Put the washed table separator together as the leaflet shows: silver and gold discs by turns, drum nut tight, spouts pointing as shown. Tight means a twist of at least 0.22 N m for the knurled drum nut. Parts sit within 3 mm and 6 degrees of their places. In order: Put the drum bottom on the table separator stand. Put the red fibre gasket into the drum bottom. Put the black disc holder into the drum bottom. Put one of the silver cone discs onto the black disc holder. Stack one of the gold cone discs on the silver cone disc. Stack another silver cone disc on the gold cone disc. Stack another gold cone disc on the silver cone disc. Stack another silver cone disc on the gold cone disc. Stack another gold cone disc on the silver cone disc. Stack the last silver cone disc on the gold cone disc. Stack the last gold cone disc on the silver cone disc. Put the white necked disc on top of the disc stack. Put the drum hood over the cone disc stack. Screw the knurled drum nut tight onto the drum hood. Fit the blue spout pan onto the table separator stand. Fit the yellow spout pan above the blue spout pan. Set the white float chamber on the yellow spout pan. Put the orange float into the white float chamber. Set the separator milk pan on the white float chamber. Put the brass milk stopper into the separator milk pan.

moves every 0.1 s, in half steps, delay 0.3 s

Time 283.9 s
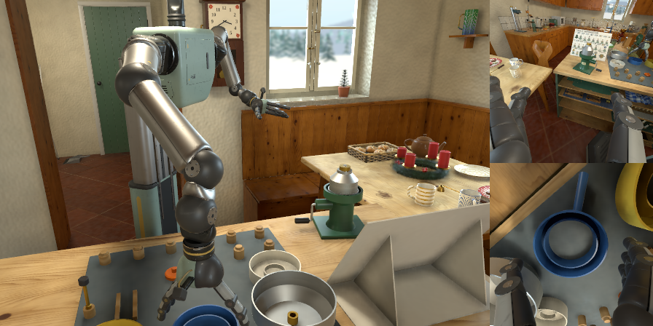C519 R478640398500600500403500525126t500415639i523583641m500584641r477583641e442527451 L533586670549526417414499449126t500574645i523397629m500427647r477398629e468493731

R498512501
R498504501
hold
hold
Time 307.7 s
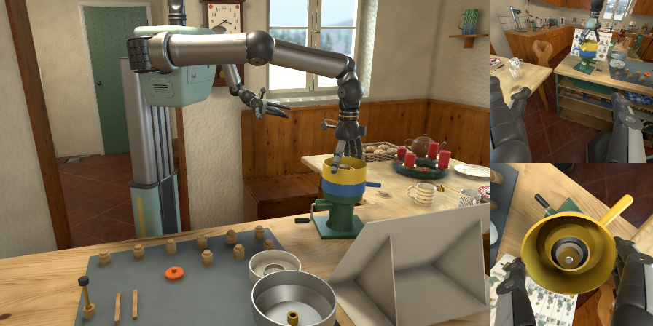C519 R583601525499600499562501578126t500418641i523568647m500574646r477570647e511508519 L534586671549526417414499449126t500574645i523397629m500427647r477398629e468493731

hold
Rt500511505i500494502m500495502r500492502
Rt500501500i500501500m500499500r500501500
Rt500499500m500501500
R496494498r500501500
R496478498t500500501i500501500m500501500
R494462499t500500499r500501500
R494456499t500498497i500506499m500504497r500505498
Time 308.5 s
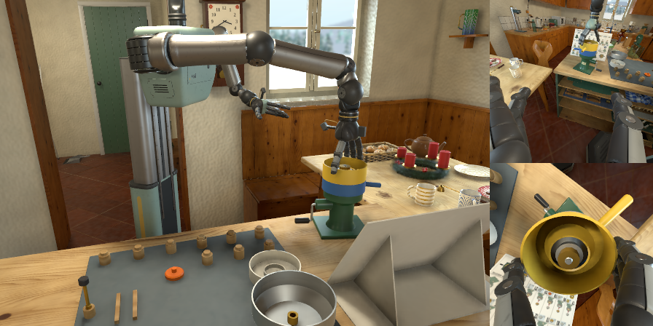C519 R583602526500600499562501578126t500416640i523570647m500575646r477571647e511509519 L533586671549526417414499449126t500574645i523397629m500427647r477398629e468493731

R494460499t500496496i500511495m500507495r500510495
R494472499t500496497i500512494m500508495r500511494
R494484499t500499500
Rt500501501
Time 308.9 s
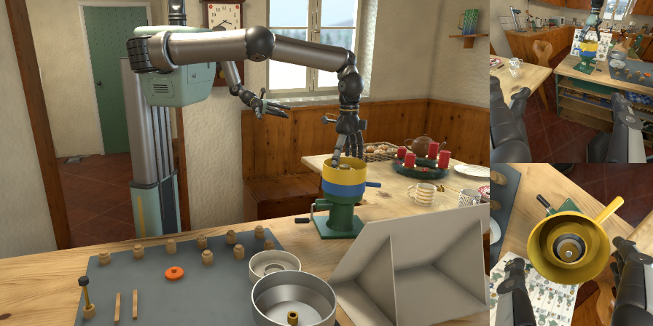C519 R583595526500600499562501578126t500416640i523572646m500576646r477573647e510504519 L533586671549526417414499449126t500574645i523397629m500427647r477398629e468493731

R496498498
hold
hold
hold
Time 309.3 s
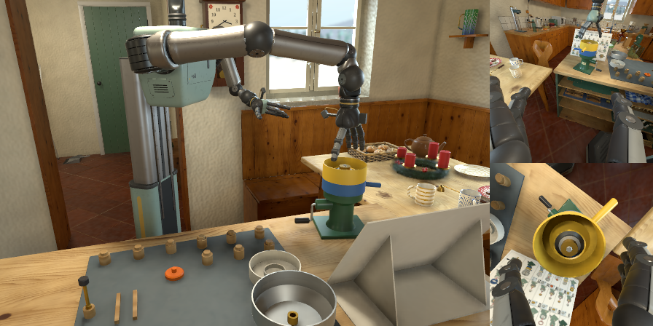C519 R583591526500600499562501578126t500413638i523583641m500584641r477583641e510502518 L533586671549526417414499449126t500574645i523397629m500427647r477398629e468493731

hold
R493498498
R492498496
hold
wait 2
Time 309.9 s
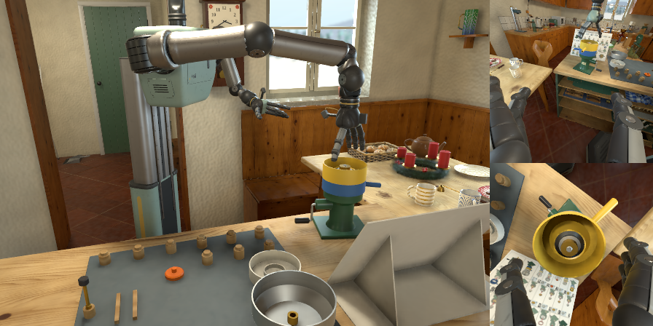C519 R583591526500600499562501578126t500414639i523584641m500584641r477584641e510502518 L533586671549526417414499449126t500574645i523397629m500427647r477398629e468493731

R485486491
R476474478
R458472452e475460431
R440480433e460454409
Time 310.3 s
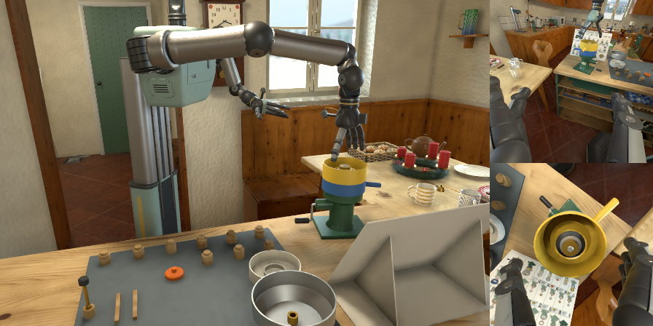C519 R582591525500600499562501578126t500414639i523584641m500584641r477584641e510502518 L533586671549526417414499449126t500574645i523397629m500427647r477398629e468493731

R427494422e451464404
R426504421e446482408
R428512424
R428518424
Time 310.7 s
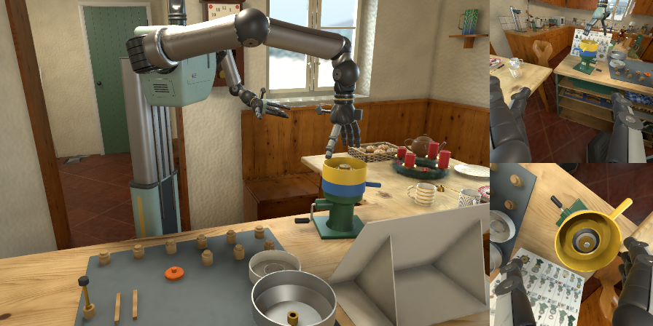C519 R575587516500600499562501578126t500414639i523584641m500584641r477584641e504494502 L534586671549526417414499449126t500574645i523397629m500427647r477398629e468493731

R428528424
R431534424
R431540424500498500500
R432546426
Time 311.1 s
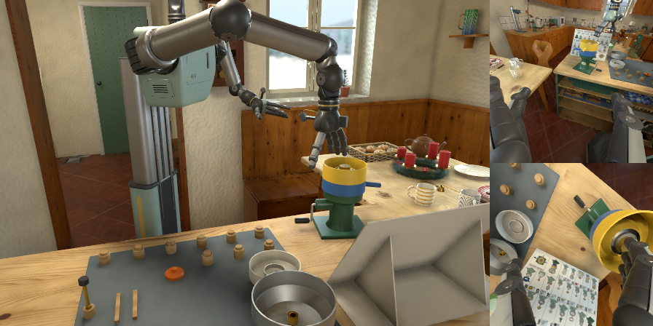C519 R559589500500600500562500578126t500414639i523584641m500584641r477584641e491492482 L533586670549526417414499449126t500574645i523397629m500427647r477398629e468493731

R436552431
R441556434
R443562436
R447568442
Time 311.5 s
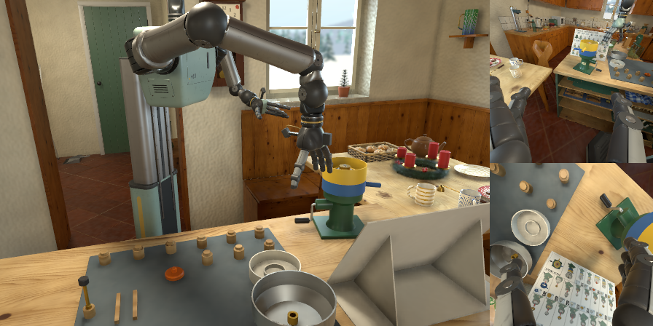C519 R545598483500600500562500579126t500414639i523584641m500584641r477584641e478496468 L533586671549526417414499449126t500574645i523397629m500427647r477398629e468493731

R447576445
R452578448
R456582453
R460582458e477558490
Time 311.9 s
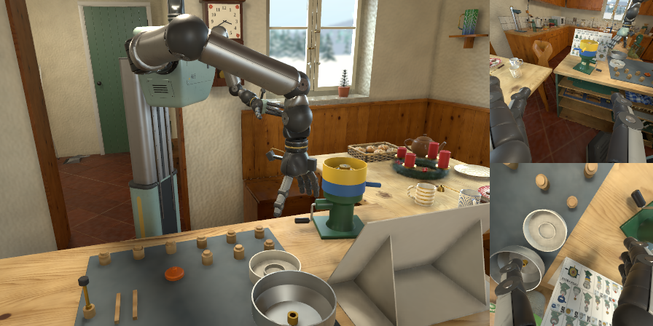C519 R533612470500600500562500579126t500414639i523584641m500584641r477584641e469503461 L533586671549526417414499449126t500574645i523397629m500427647r477398629e468493731

R470566468
R477550477
R487530487
R492516493
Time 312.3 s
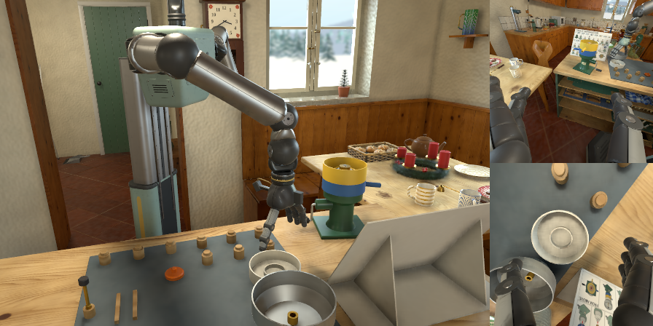C519 R524628461499600500562501579126t500414639i523584641m500584641r477584641e463514457 L533586670549526417414499449126t500574645i523397629m500427647r477398629e468493731

hold
hold
hold
hold
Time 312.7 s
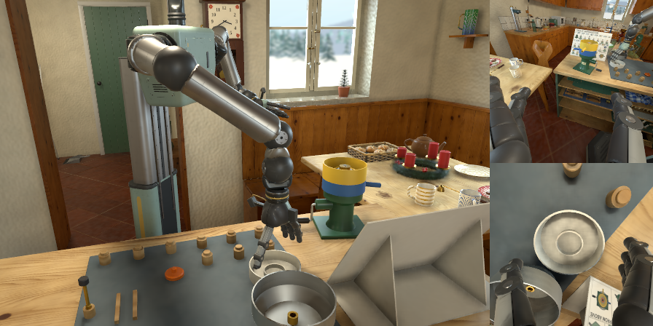C519 R520638456500600500562500579126t500414639i523584641m500584641r477584641e462518457 L533586670549526417414499449126t500574645i523397629m500427647r477398629e469493731

hold
R501498502
hold
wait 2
R496520498503500500500
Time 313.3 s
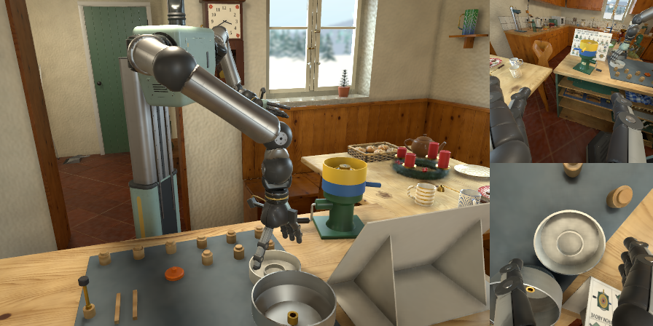C519 R520638456500600500562500579126t500414639i523584641m500584641r477584641e462519457 L533586670549526417414499449126t500574645i523397629m500427647r477398629e469493731

R494538499
R494546502
R497542500
R499528498499502498500
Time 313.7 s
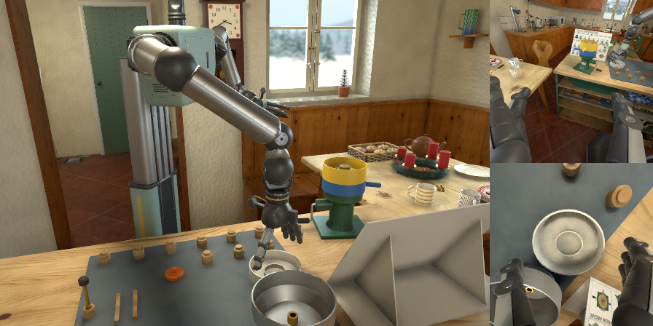C519 R521639456500600500562500579126t500414639i523584641m500584641r477584641e463520458 L533586671549526417414499449126t500574645i523397629m500427647r477398629e469493731

R497514500
hold
hold
R497500500
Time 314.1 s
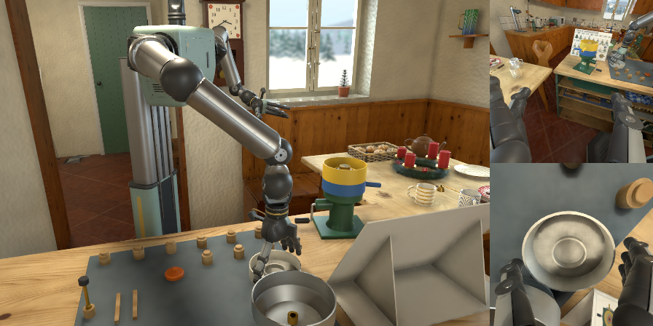C519 R520648456499600501562500579126t500414639i523584641m500584641r477584641e465525459 L533586670549526417414499449126t500574645i523397629m500427647r477398629e469493731

hold
hold
hold
Rt500505503i500497502m500496502r500498501
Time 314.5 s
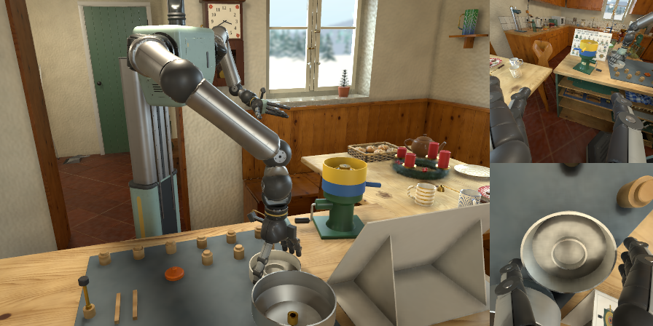C519 R520649456500600500563500578126t500414639i523584641m500584641r477584641e465526459 L533586670549526417414499449126t500574645i523397629m500427647r477398629e469493731

Rt500507504i500495503m500494503r500496502
Rm500495503r500496503
Rt500501500i500495503m500496503
Rt500498499i500496502m500497502r500497502
Ri500496503m500495503r500495503
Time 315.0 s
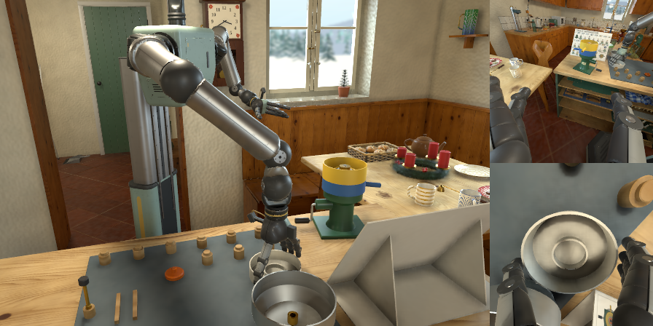C519 R520649456500600500563500578126t500417641i523581643m500580643r477581642e465526459 L533586670549526417414499449126t500574645i523397629m500427647r477398629e469493731

Ri500496502m500500499r500495503
Ri500496502r500495503
Ri500494501m500501499r500495501
Rm500502500r500494501
Ri500499500m500503499r500495500
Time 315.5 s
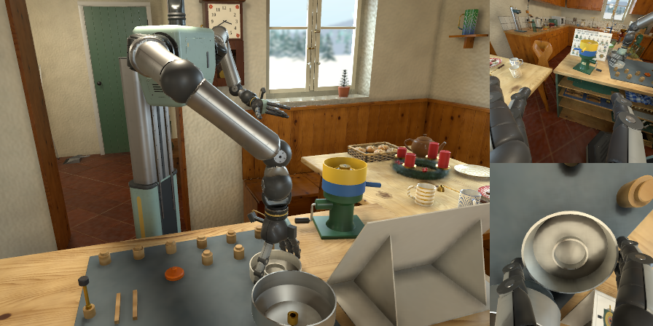C519 R520649456500600500562500578126t500416640i523575646m500578644r477576646e465526459 L533586670549526417414499449126t500574645i523397629m500427647r477398629e469493731

Rt500508504i500499501m500499500r500499501
Rt500517507i500494502m500494502r500496502
Rt500525510i500488504m500490504r500491504
Rt500525509i500486504m500490504r500486504
Rt500525508i500484504m500490504r500484504
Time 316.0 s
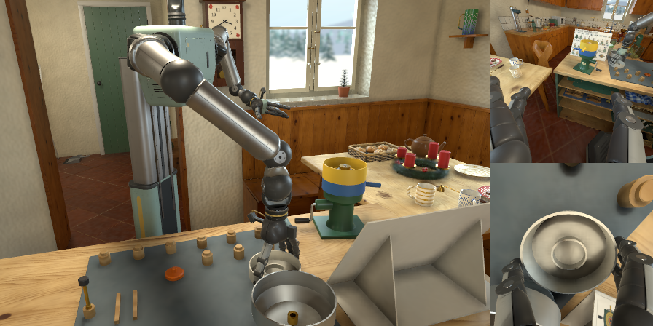C519 R520649456500600500563500578126t500416640i523572647m500580643r477571646e465526460 L533586670549526417414499449126t500574645i523397629m500427647r477398629e469493731

Rt500524508i500484504
hold
Rm500492503
R497490500
R498470501
R502444503
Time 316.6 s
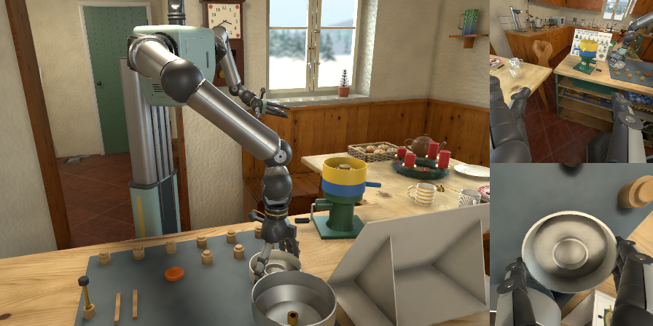C519 R520649456500600500563500578126t500419642i523571647m500575645r477571647e465526460 L533586670549526417414499449126t500574645i523397629m500427647r477398629e469493731

R507418509
R513406517e494446492
R522402528
R531406537
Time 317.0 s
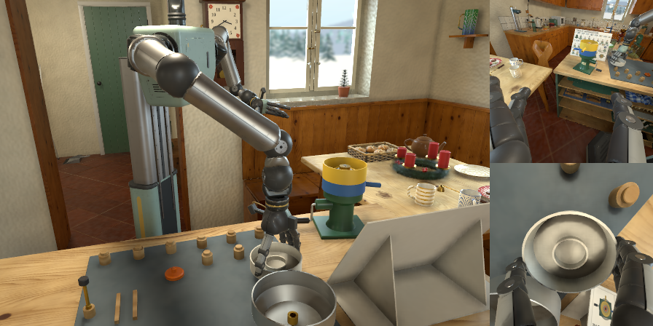C519 R521641457500600500562500578126t500419642i523571647m500575645r477571647e463522458 L533586670549526417414499449126t500574645i523397629m500427647r477398629e469493731

R539410543
R544416550
R547420554
R548424556e545462529
